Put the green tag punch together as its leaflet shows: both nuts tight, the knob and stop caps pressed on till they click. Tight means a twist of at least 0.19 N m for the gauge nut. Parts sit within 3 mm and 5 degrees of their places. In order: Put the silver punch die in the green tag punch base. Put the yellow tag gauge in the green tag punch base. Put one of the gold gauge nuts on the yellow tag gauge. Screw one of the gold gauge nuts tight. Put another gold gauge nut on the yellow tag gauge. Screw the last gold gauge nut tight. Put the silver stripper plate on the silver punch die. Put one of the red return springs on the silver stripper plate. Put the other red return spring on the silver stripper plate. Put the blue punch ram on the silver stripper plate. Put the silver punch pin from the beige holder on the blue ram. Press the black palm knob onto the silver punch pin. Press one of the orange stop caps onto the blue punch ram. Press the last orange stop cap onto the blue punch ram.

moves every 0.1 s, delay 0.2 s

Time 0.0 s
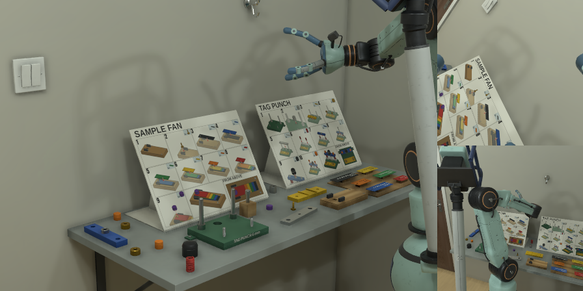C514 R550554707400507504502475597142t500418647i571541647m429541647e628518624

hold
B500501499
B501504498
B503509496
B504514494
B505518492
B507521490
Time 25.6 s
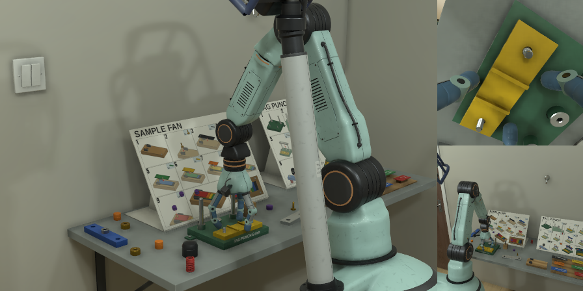C514 R511654661502600499428502570074t500457647i540523646m460523647e550522625

R478459490500475500500i497499500
R468466486499474500500
R461474483499474500500
R457483481500474500500
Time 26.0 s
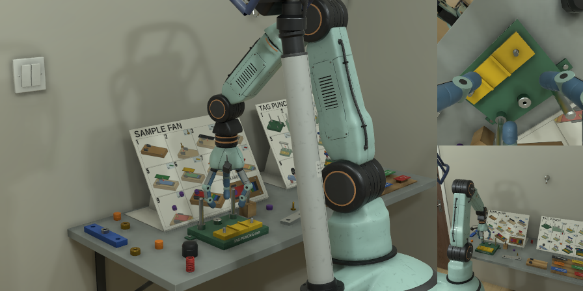C514 R502637657502600500408502540069t500458647i537521647m463521647e556519618

R454489479500474500500
R453494479499475500500
R452499479499475501500
R453504479499474501500
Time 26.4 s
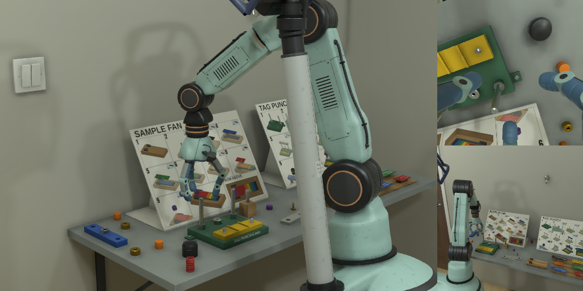C514 R482631648503600500400503502069t500458647i537521647m463521647e548521620

R454508480499474501500
R455514481499474501500
R457521481500474502500
R464530484500475502500
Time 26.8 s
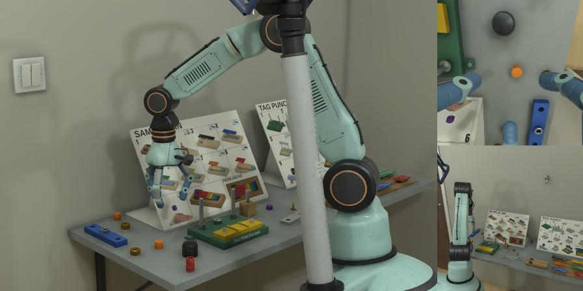C514 R462635640502600500407502463069t500458647i537521647m463521647e533528622

R471537487500475501500
R479542492500476501500
R487542495500478502500
R495533498500484502500
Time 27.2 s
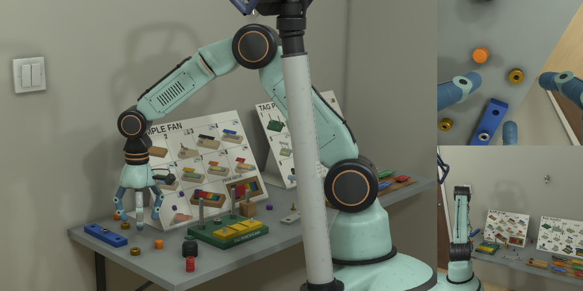C514 R449650634502600500427501432069t500458647i537521647m463521647e518537622

R499521500500491501500
R500510501
R500504500500499500500
hold
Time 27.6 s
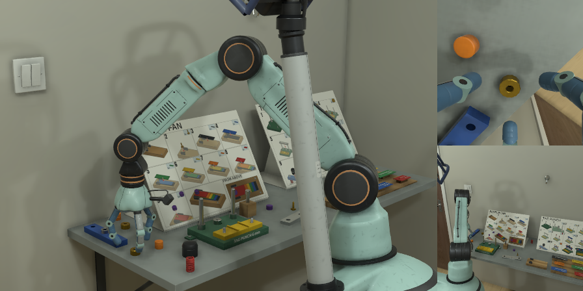C514 R447660634500600500439500421069t500458647i537521647m463521647e513542623

hold
R500507501t500506500i495497500m505497500
R499513501t500512500i490494500m511494500
R499512501t500512500i489494500
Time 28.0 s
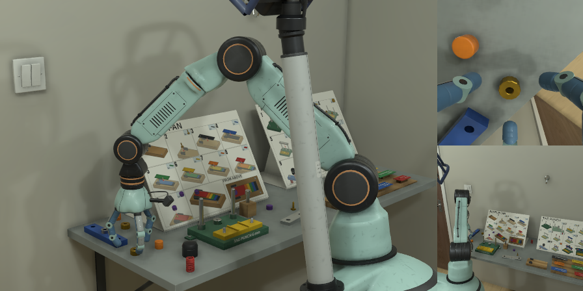C514 R447661634500600500439500420067t500459647i536521647m464521647e513542623

R499506501t500513500i489493500m511494500
R500502500t500513500i489493500m511494500
Rt500513500i489493500m511494500
Rt500503499i494497499m506497499
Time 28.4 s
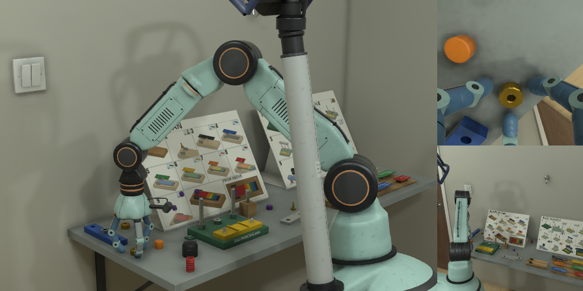C514 R447664634500600500439500420036t500475647i523513647m477513647e511544624

Rt500505498i493496497m506496497
Rt500508496i489494494m510494495
Rt500510496i489493494m511494494
hold
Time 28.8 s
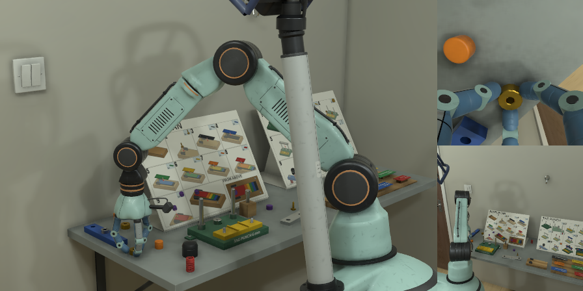C514 R447664634500600500439500420022t500481646i516510646m484509645e511544624

hold
Rm509495496
hold
hold
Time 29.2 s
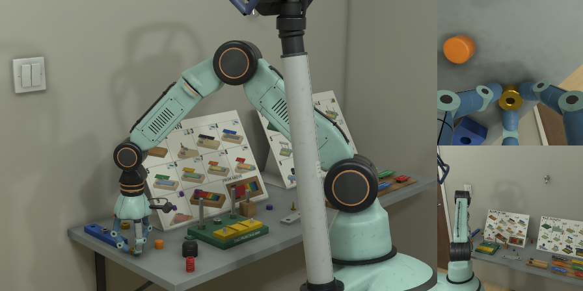C514 R447664634500600500439500420020t500482646i516509646m485509645e511544624

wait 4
R500499500
R500493500500499500500
R502485500500497500500
R508474502500489500500
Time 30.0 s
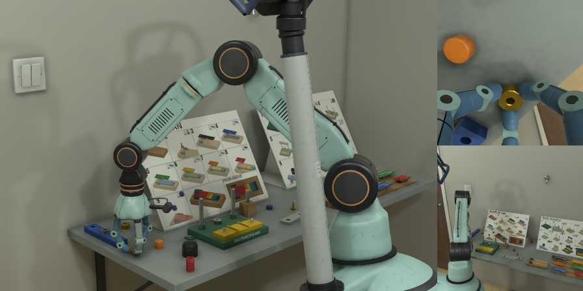C514 R447664634500600500440500420021t500482646i516509646m485509645e512544624

R517467505500481500500
R530467509500475500500
R541474512500473500500t500510495i488493494m511494494
R547482515500472499500t500511495i486492493m512493493
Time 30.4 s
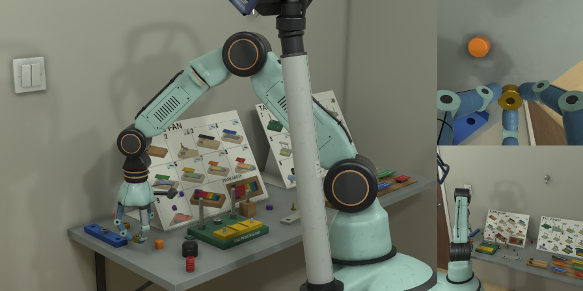C514 R452652635500600500457500410021t500482646i516509646m485509645e522535623

R549488515500472499500t500513494i485491492m514492492
R550492515500472499500t500512494
R551494516501471499500
R551497516501471499500
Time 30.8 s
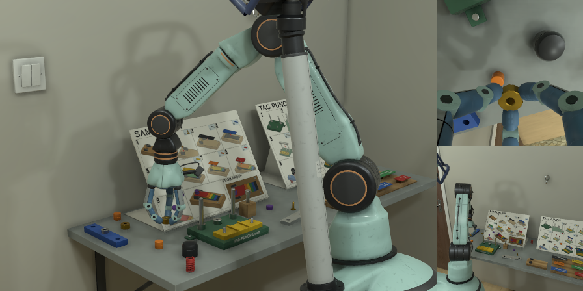C514 R472645641499600500498500400020t500483646i516510645m485509645e539525622

R550500515501472499500
R546506514501474499500
R540513512500476499500
R525517508500482499500
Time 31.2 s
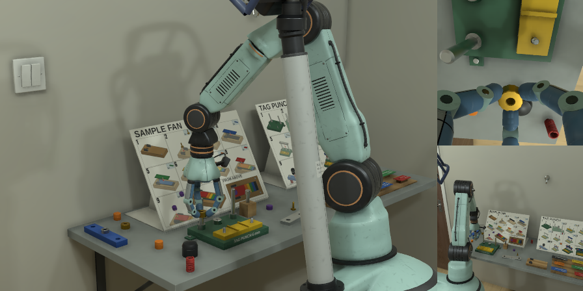C514 R494644647499600500540500408020t500483645i516510645m485509645e552520620

R510517504501489499500
R502510501
Rt500508497i490494495m509495496
R500500500500500500500
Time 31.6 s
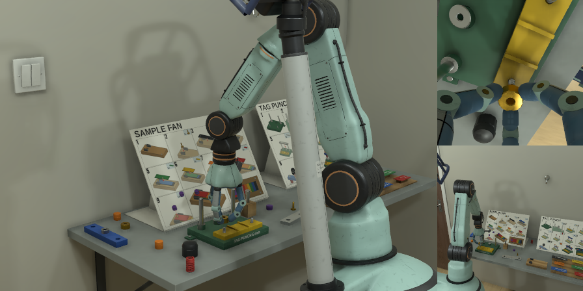C514 R504651650500600500560500420020t500483645i516510645m485509645e551521621

hold
hold
R500502500
R501504500
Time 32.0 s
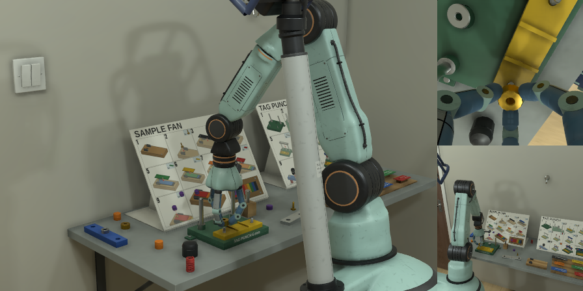C514 R504651650500600500560500420020t500482646i516510646m485509645e551521621

R501506500
R500508500
R500509500
R500508500500504500500
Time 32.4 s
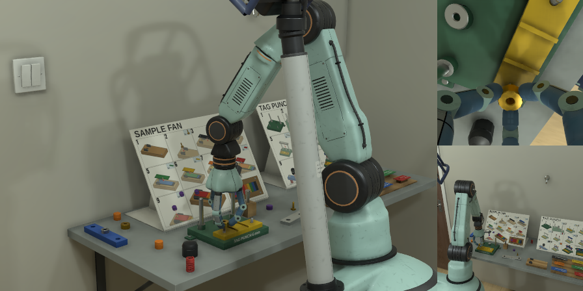C514 R504653650500600500560500420020t500482646i516510646m485509645e549522622

R500504500500524500500
R500502500500546500500t500509496i489494495m510494495
R500502500500556500500t500510495i487493493m511493494
R500501500499558500500t500512494i485492492m513491493
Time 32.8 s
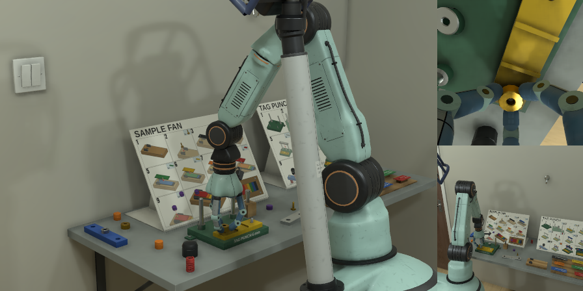C514 R504655650500600500539500408020t500483646i516510646m485510645e548522623

R499501499499559500500i484492492
R499502499500558500500
R499501499500559500500
R499501499500558501500
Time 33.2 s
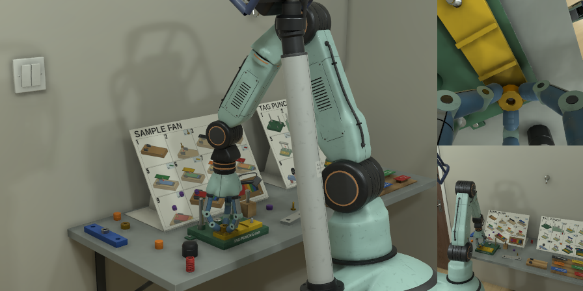C514 R504655650500600500455500411020t500482646i516509646m485509645e548522623

R499501500500558501500
R499501500499558501500
R498501500499559501500
R498501500499559500500
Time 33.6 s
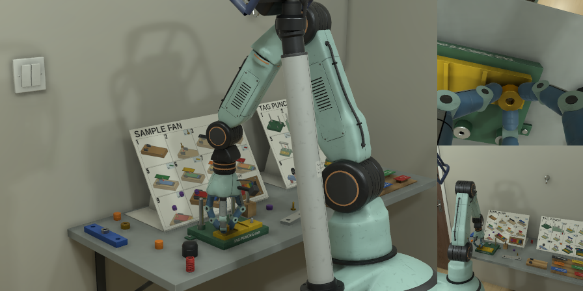C514 R504655650500600501403500476020t500482646i516509645m485509645e548522623

R498501499499558500500
R498501500500559501500
R498501500500559501500i487493493m515494493
R498501500500558501500
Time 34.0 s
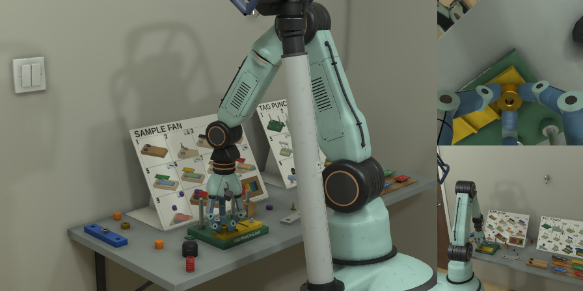C514 R504656650501600500420501560020t500482646i515509645m484508645e548522623

R498501500500558500500
R498501500499558500500
R498501500500558501500
R498501500500559501500i487492493m516492492
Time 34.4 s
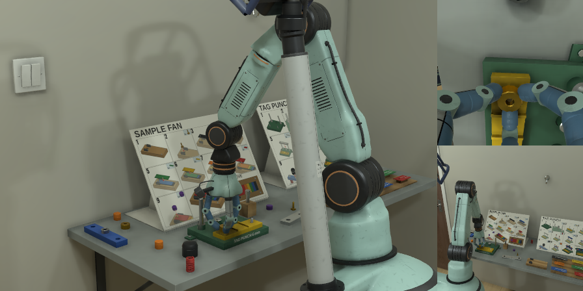C514 R504656650501600500493500600020t500482645i515510645m484509646e547523624

R498501500500558501500
R497501500500559501500
R497501500500558500500
R498501500500557500500i486490492m514491492
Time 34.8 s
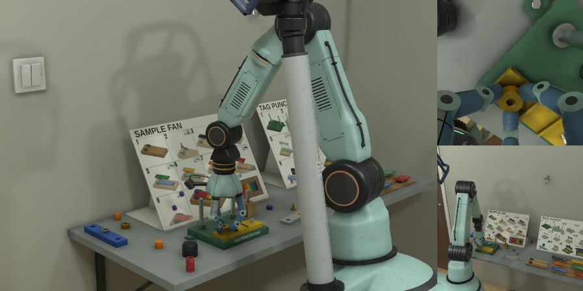C514 R504656650500600500572500569020t500483645i515510646m484510646e547522623

R498501500500558501500
R498501500500555501500m515490492
R498501500500534500500
R498501500500512500500
